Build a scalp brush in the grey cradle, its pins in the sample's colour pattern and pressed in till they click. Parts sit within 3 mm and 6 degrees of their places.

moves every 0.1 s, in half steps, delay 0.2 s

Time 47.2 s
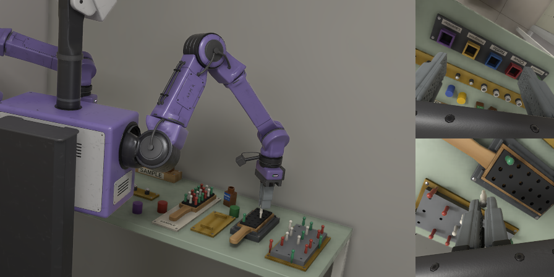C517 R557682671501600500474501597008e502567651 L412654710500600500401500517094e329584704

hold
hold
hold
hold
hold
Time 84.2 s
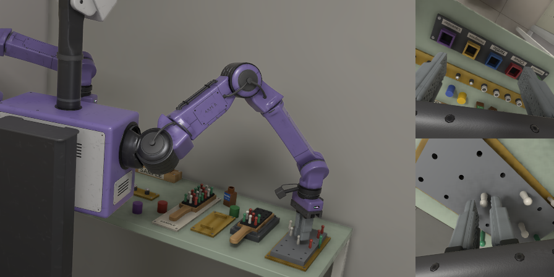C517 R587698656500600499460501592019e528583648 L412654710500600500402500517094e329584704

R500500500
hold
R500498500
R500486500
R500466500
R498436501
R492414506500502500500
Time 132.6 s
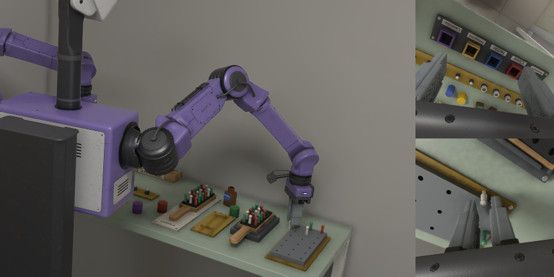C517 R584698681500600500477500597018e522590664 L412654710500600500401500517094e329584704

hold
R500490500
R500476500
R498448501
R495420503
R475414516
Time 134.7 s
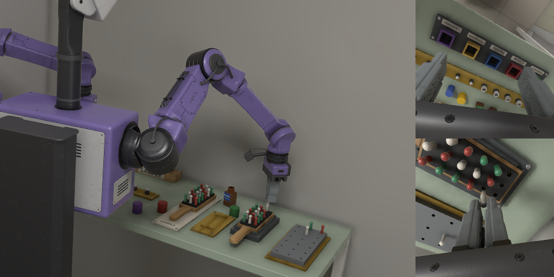C517 R567687693500600500477500597009e505580667 L412654710500600500402500517094e329584704

R500522500
R500524500
R500526500
R501526498
R501524498
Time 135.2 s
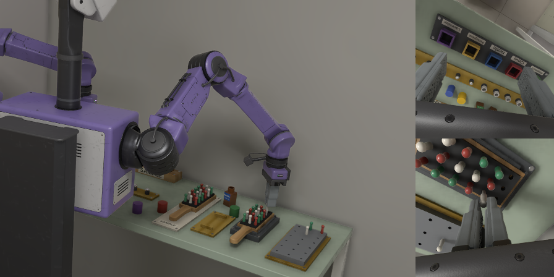C517 R567691693500600500477500597009e507582668 L412654710500600500402500517094e329584704

R500518500
hold
hold
hold
R500506500
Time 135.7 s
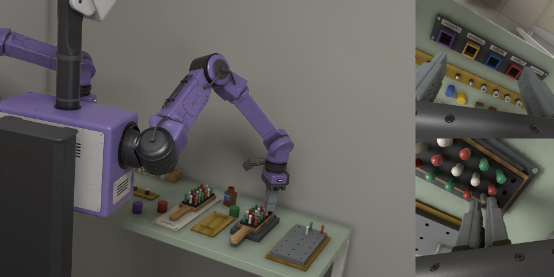C517 R567694693500600500477500597009e508584669 L412654710500600500402500517094e329584705

R500502500500500500510
R500502500500500500507
hold
hold
R498494499
R500482500
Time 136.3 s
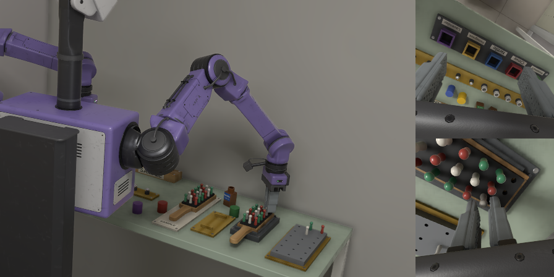C517 R567695693500600500477500597016e508584669 L412654710500600500401500517094e329584704

R507472498
R537472487
R569478475
R597490462
R611498457500500500503e572538480
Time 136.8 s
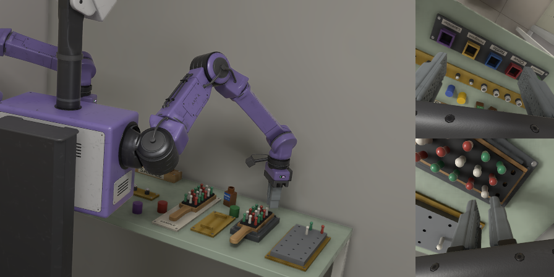C517 R570690692500600500477500597016e508583668 L412654710500600500401500517094e329584704

R617506457500500500500e576548479
R617510459e577556475
R612516460e578564471
R604520459e572568470
R584520466
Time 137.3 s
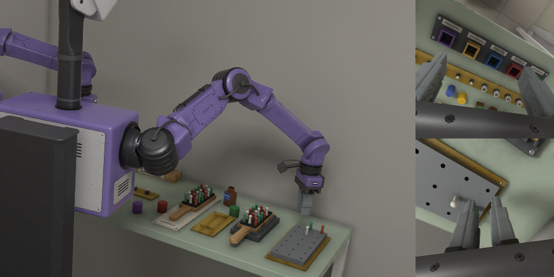C517 R594691683499600500477500597019e524591663 L412653710500600500402500517094e329584704

R560516477
R532508490
R511502497
R502500501
hold
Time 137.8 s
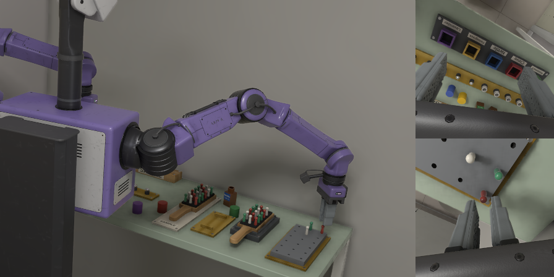C517 R609694677500600500477500597019e535603657 L412653710500600500402500517094e329584704

hold
R500508500
R500514500
R500520500
R502520499
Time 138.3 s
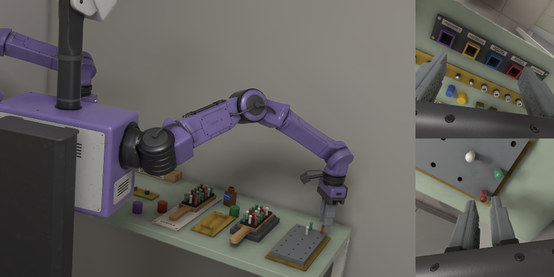C517 R609695678500600500477500597019e536603657 L412654710500600500401500517094e329584704

hold
hold
hold
R499500502500500500481
hold
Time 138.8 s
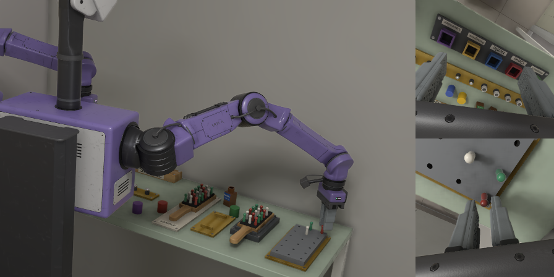C517 R609698677500600500477500597019e536605657 L412654710500600500402500517094e329584704

hold
R500500500
R500498500
R500484500
R500466500
R498434501
R489414503
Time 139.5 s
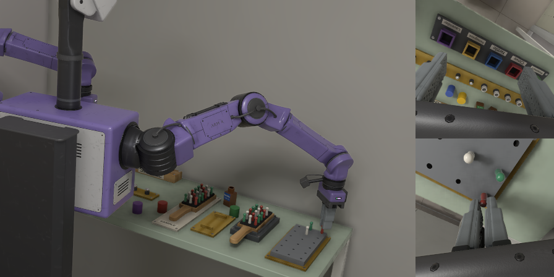C517 R609697677500600500477500597009e536605657 L412654710500600500401500517094e329584704

R460422518
R426446536
R402474550e426440538
R389490557
R385498558
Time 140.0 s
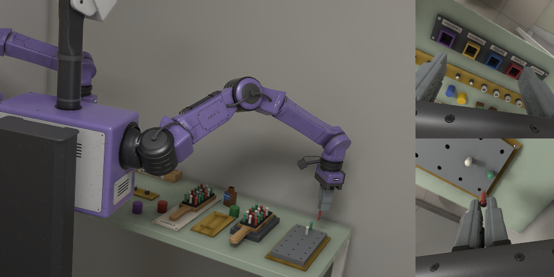C517 R603683680500600500477500597009e530593658 L412653710500600500401500517094e329584705

R383500558
R383502558
R386502556
R392506554
R407510547e438490523
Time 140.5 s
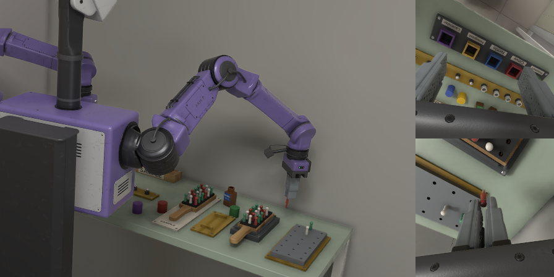C517 R579682693501600500477500597009e512583666 L412654710500600500401500517094e329584705

R435522532
R466530518
R488526505
hold
hold
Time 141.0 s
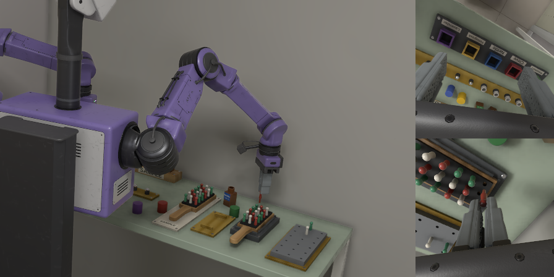C517 R561685702500600500477500597009e501581670 L412654710500600500401500517094e329584704

R500500500
hold
hold
R500508500
R501516498
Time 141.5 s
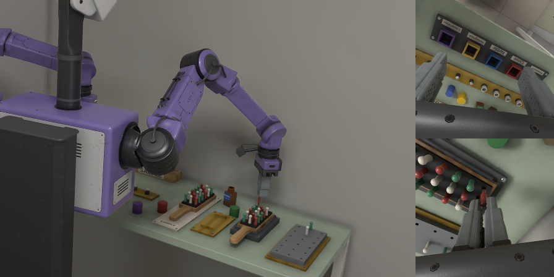C517 R561687702500600500477500597009e501582671 L412654710500600500402500517094e329584704

R501520498
R500522500
R500524500
R500528500
R500526500
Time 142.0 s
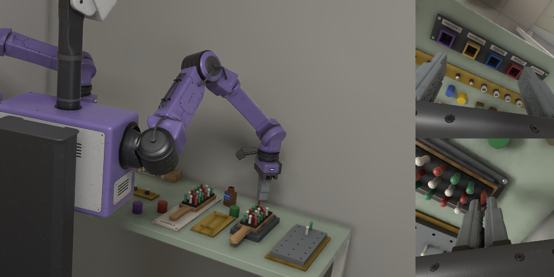C517 R561690702500600500477500597009e502583671 L412654710500600500402500517094e329584704

R498524499
R498520499
hold
hold
hold
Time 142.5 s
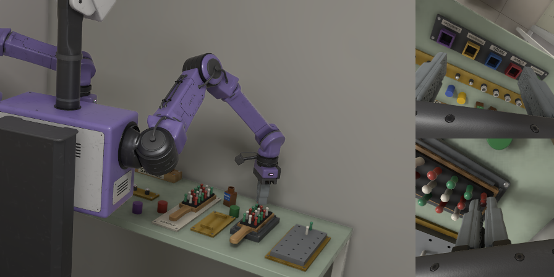C517 R561694702501600500477500597009e504585673 L412653710500600500402500517094e329584705

hold
R500506500
R500502500500500500510
R500502500500500500507
hold
R500498500
R500494500
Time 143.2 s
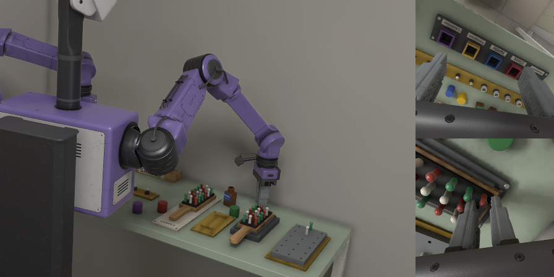C517 R561695702500600500477500597016e504586673 L412654710500600500401500517094e329584704

R500484500
R507472496
R531472475
R559478451500500500503
R583490431
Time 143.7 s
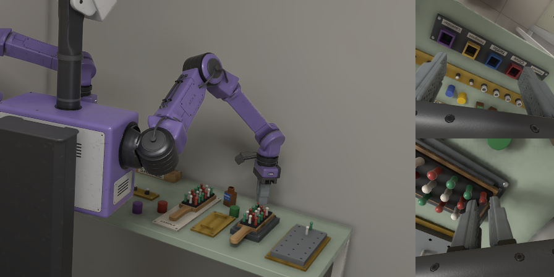C517 R561692702500600500477500597016e503584672 L412654710500600500401500517094e329584704

R593498421e561512473
R598506421
R596510420
R593514423
R588520428
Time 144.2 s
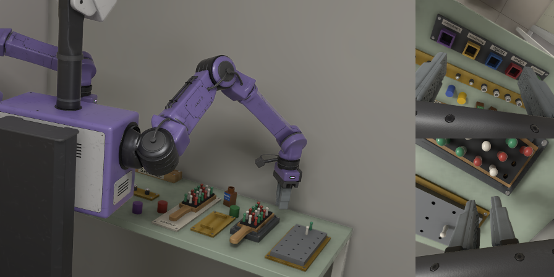C517 R578690689500600500477500597019e514585666 L412654710500600500402500517094e329585704

R572520441
R550518460
R527510478
hold
hold
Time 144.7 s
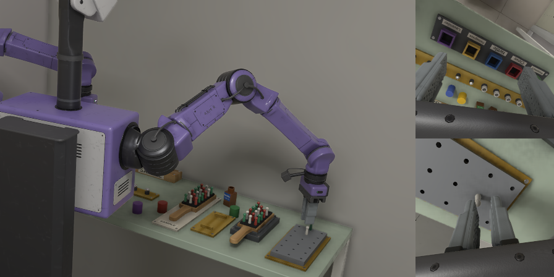C517 R595694674500600500477500597019e527591659 L412653710500600500402500517094e329585704

hold
hold
R500506500
R501514498
R501520498
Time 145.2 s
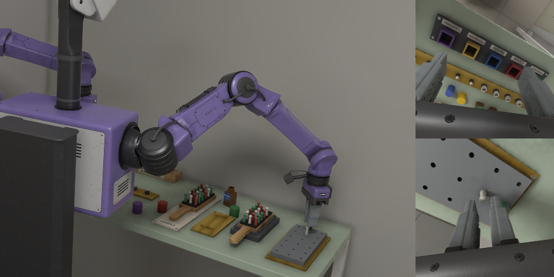C517 R596694673500600500477500597019e528592658 L412654710500600500401500517094e329584704

R502520499
R502514501
hold
hold
hold
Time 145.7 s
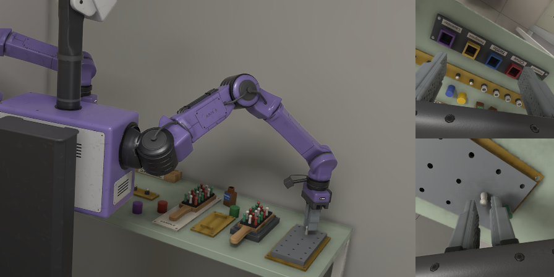C517 R596698673500600500477500597019e529594659 L412654710500600500402500517094e329584704

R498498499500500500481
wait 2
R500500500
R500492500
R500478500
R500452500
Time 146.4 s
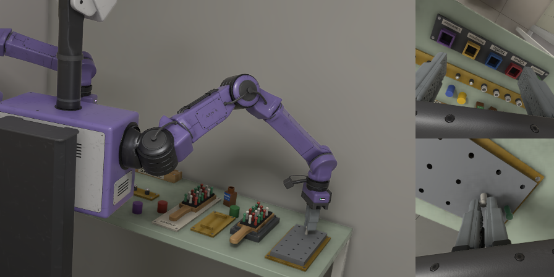C517 R596698673500600500477500597009e529594659 L412654710500600500401500517094e329584704

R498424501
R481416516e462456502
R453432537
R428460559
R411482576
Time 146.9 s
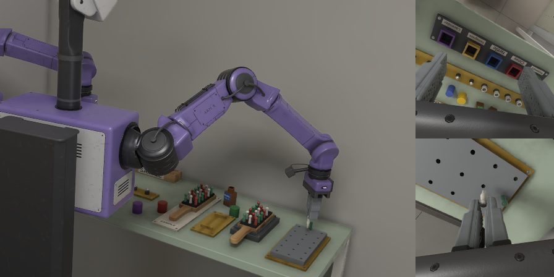C517 R596687674500600500477500597009e526588658 L412654710500600500402500517094e329584704

R406494580
R404500582499500502500
R409504577
R414508572
R434518555e459506530
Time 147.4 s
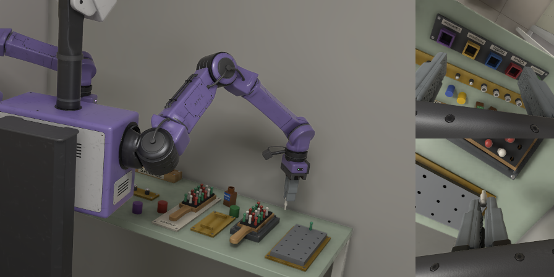C517 R578682689501600500477500597009e511581664 L412654710500600500401500517094e329584704

R460528533
R484530514
hold
R500508500
hold
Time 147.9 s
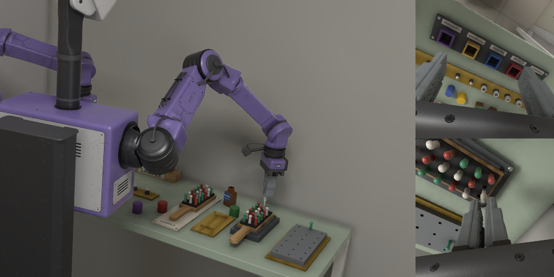C517 R565686700500600500477500597009e503582670 L412654711500600500402500517094e329584705

hold
hold
hold
R502508501
R502514501
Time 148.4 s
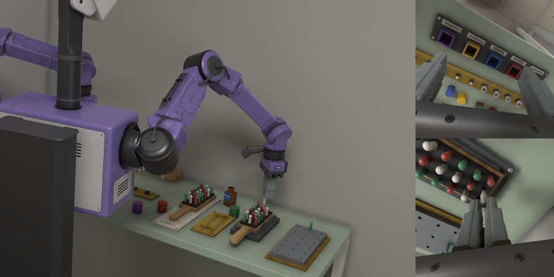C517 R565687700500600500477500597009e504583670 L412654710500600500402500517094e329584705

R500520500
R500522500
R500526500
R500528500
R500526500
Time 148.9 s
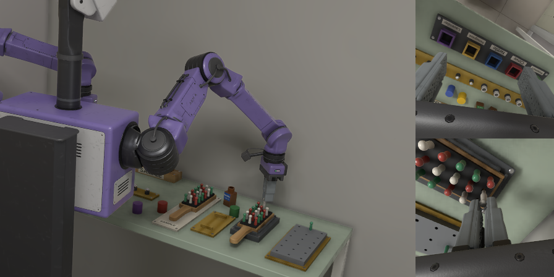C517 R565690700500600500477500597009e505584671 L412654710500600500401500517094e329584705

R498522499
R498516499
hold
hold
R500506500
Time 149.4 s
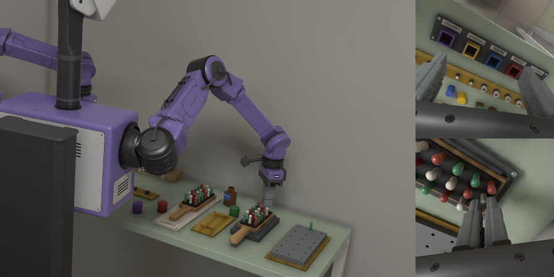C517 R565694700501600500477500597009e506586672 L412653710500600500402500517094e329584705

R500502500499500502510
R500502500499500502507
R500496500
R501480498
R508466494
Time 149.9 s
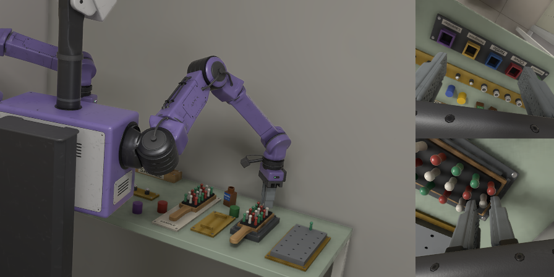C517 R565695700500600500477500597015e506587672 L412654710500600500401500517094e329584705

R542468476
R581480460
R610496445
R622506437500500500503e580538474
R622514437
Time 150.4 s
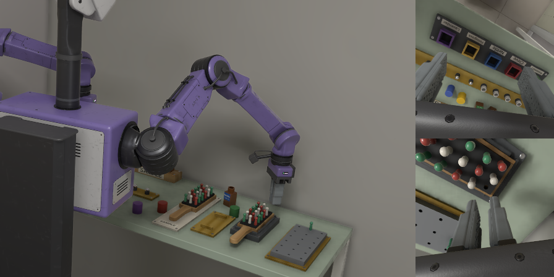C517 R573689696500600500477500597016e510585669 L411654710500600500401500517094e329584704

R614520439
R590520451
R565520466
R536512481
R517506492
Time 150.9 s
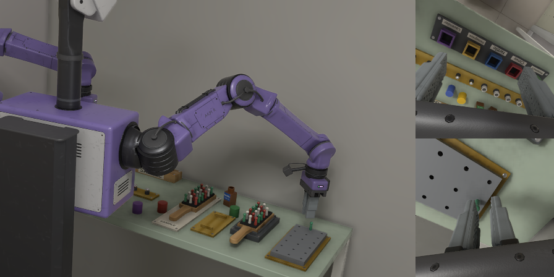C517 R597693683499600500477500597019e527595663 L412654710500600500402500517094e329584704

hold
hold
hold
R500508500
R500516500
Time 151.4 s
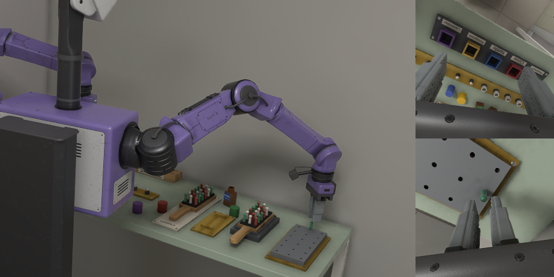C517 R600694682500600500477500597019e530598661 L412654710500600500401500517094e329584704

R500520500
R500520500
hold
hold
hold
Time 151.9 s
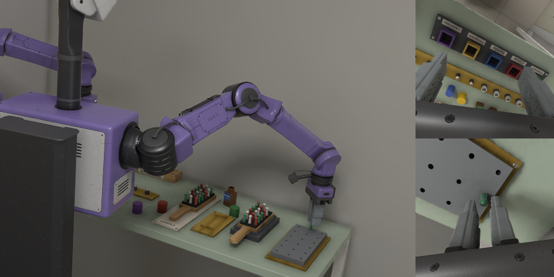C517 R600697682500600500477500597019e531600661 L412654710500600500402500517094e329584704

R500500500500500500481
hold
hold
hold
R500498500
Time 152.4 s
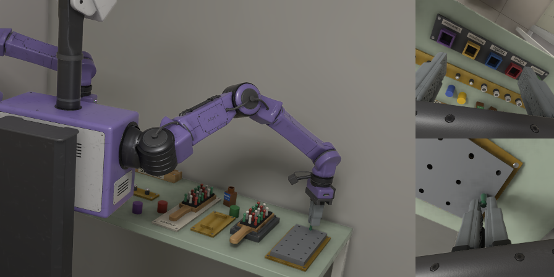C517 R601698682500600500477500597009e531600661 L412654710500600500402500517094e329584704

R500484500
R500462500
R496430501
R486408507
R452422524e447442511
R416450542
R390482555498500499500
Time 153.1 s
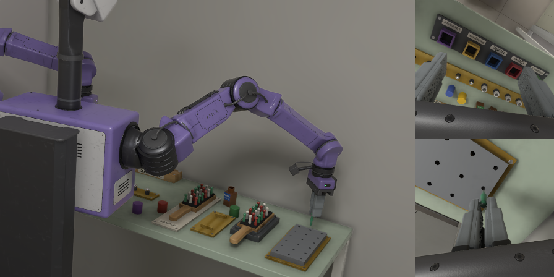C517 R600688682500600500477500597009e529594660 L412654710500600500401500517094e329584704

R382494562
R385504558
R397510551
R427522534
R460532518
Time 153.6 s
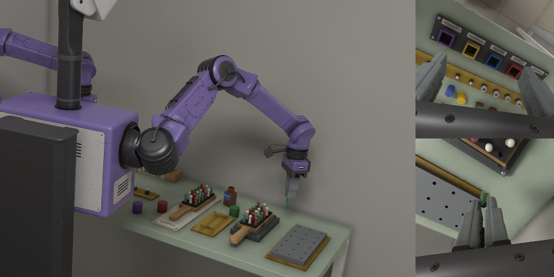C517 R579682693501600499477501597009e512584666 L412654711500600500401500517094e329584704

R486528507
hold
hold
hold
hold
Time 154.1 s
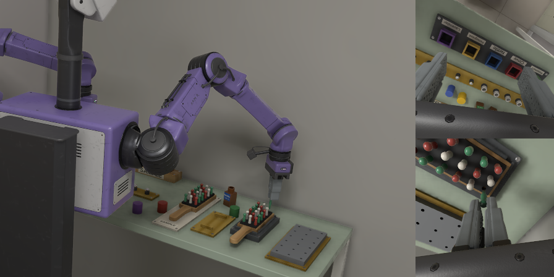C517 R569687698500600499477501597009e507583669 L412654710500600500402500517094e329584704

hold
R500508500
R500514500
R500520500
R500522500
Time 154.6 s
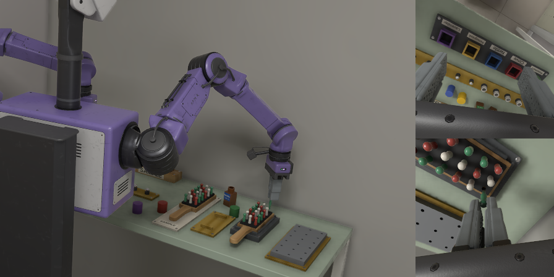C517 R569687698500600500477501597009e507584669 L412654710500600500402500517094e329584704

R500526500
R501528498
R501526498
R500524500
R500520500
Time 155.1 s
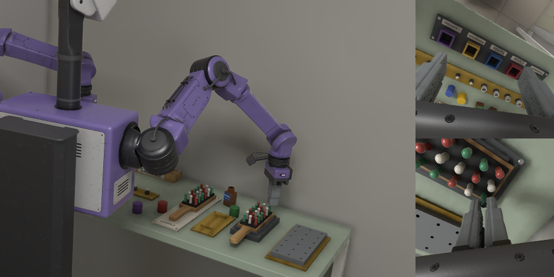C517 R569692698500600499477501597009e509586670 L412654710500600500401500517094e329584704

hold
hold
hold
hold
R500506500
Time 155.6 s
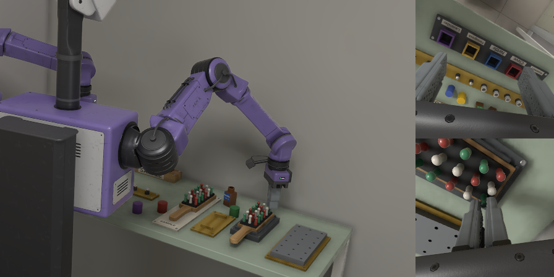C517 R569694698500600500477500597009e510587671 L412654710500600500402500517094e329584705

R500502500500500500510e495502505
R500502500500500500507
R500496500
R498482499
R493466496500498500521
R475452479500490500500
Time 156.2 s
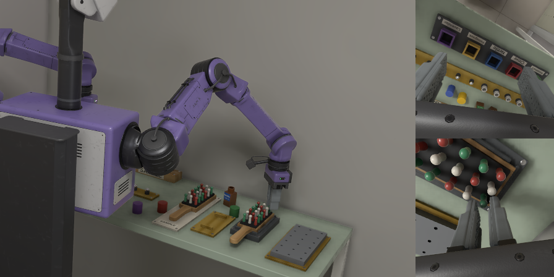C517 R569694698500600500477500597016e509587671 L412654711500600500401500517094e329584704

R450442462500480500533
R428438444500470500500
R414440436500466500523
R410442433500464500500
R414448436499466502508e424438442
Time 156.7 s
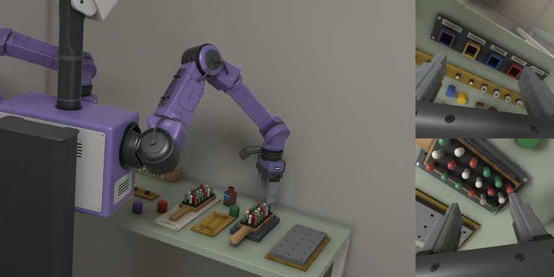C517 R560683691501600500465500594075e502577666 L412654711500600500401500517094e329584705

R432460446498472501500e436456452
R450472462498480501500
R472486480
hold
R497498497499498502500
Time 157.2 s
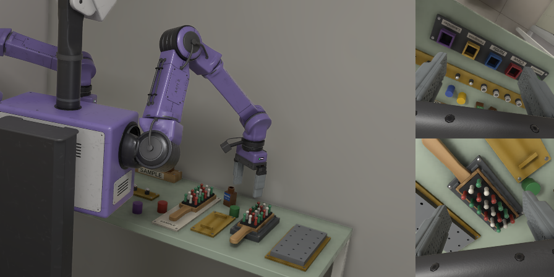C517 R545674680501600500446500584094e487565654 L412654710500600500402500517094e329584705

hold
hold
R508508510500506500460
R517520523500512500460
R530536543500524500460
